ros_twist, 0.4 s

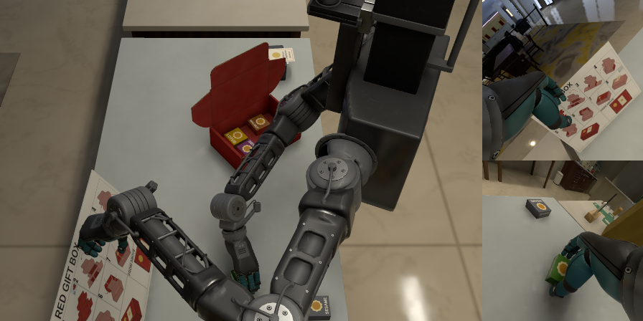R 220 232 26, 0 -1 -100, -69 72 0, 74, tips 15 2 125, 21 91 125, 4 91 125, -13 91 121. L 467 443 343, -7 -1 -100, -99 -11 7, 35, tips 15 -22 124, 21 -71 125, 4 -72 125, -12 -73 122. Base. Camera -41 928 1416, 24 -59 -77, -92 -39 1

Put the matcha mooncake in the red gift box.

right_twist: {linear: {x: 0.000, y: -0.001, z: -0.017}, angular: {x: 0.00, y: 0.00, z: 0.00}}
right_gripper: {position: 0.074}
right_thumb: {thumb_x: 0.000, thumb_y: 0.000, thumb_z: 0.000}
right_index: {index_x: 0.000, index_y: 0.000, index_z: 0.000}
right_middle: {middle_x: 0.000, middle_y: 0.000, middle_z: 0.000}
right_ring: {ring_x: 0.000, ring_y: 0.000, ring_z: 0.000}
left_twist: {linear: {x: 0.000, y: 0.000, z: 0.000}, angular: {x: 0.00, y: 0.00, z: 0.00}}
left_gripper: {position: 0.035}
left_thumb: {thumb_x: 0.000, thumb_y: 0.000, thumb_z: 0.000}
left_index: {index_x: 0.000, index_y: 0.000, index_z: 0.000}
left_middle: {middle_x: 0.000, middle_y: 0.000, middle_z: 0.000}
left_ring: {ring_x: 0.000, ring_y: 0.000, ring_z: 0.000}
cmd_vel: {linear: {x: 0.000, y: 0.000}, angular: {z: 0.000}}
